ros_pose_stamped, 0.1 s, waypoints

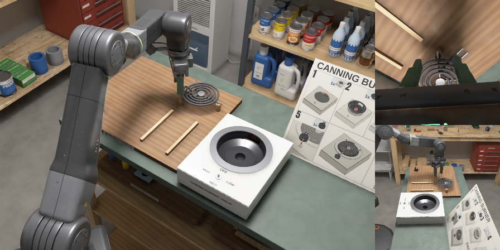R 510 457 107, 0 0 -100, 17 99 0, 56. Base. Camera 164 -563 964, 25 67 -70, 94 -34 1
pose: {position: {x: 0.5102, y: 0.4575, z: 0.1070}, orientation: {x: 0.086, y: 0.996, z: 0.000, w: 0.000}}
gripper: {position: 0.0565}
base: {forward: 0.0000, left: 0.0000, turn_left: 0.000}

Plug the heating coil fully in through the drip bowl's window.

pose: {position: {x: 0.5099, y: 0.4577, z: 0.0934}, orientation: {x: 0.086, y: 0.996, z: 0.001, w: 0.001}}
gripper: {position: 0.0285}
base: {forward: 0.0002, left: 0.0000, turn_left: 0.000}
